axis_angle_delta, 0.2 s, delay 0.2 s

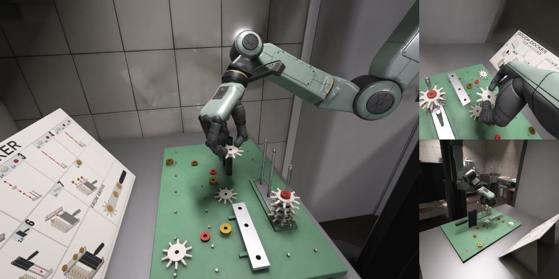R 591 63 170, -13 15 -98, 75 66 0, 18, tips 22 29 130, 24 77 132, 8 54 76, -14 52 67. Base. Camera 631 481 422, 2 -89 -46, -100 0 -4

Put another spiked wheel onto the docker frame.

position: -6.1 5.4 4.0; rotation: 0.51 0.80 0.33 0.7; gripper: 0.2; thumb: 0.0 0.4 -0.3; index: 0.1 -0.9 -0.5; middle: 0.0 0.0 0.0; ring: 0.0 0.0 0.0
base: 0.0 0.0 0.0
